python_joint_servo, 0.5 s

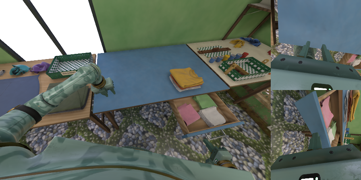R joints 11 76 -90 105 -58 -63 -108, 263 -404 741, 83 10 -55, 55 5 83, 0. L joints 35 45 -39 118 92 -114 -69, 425 217 888, 15 -16 -98, 39 -90 21, 40. Torso joints 344. Base. Head 9 54. Camera 136 11 1370, 58 9 -81, 15 -99 0
right.servo_j([0.193, 1.331, -1.568, 1.836, -1.004, -1.107, -1.880])
right.gripper.move(0.000)
left.servo_j([0.602, 0.780, -0.674, 2.066, 1.599, -1.995, -1.207])
left.gripper.move(0.040)
torso.move(0.344)
base.move(0.000, 0.000, 0.000)
head.move(0.151, 0.949)

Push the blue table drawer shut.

right.servo_j([0.207, 1.284, -1.567, 1.757, -1.066, -1.070, -1.854])
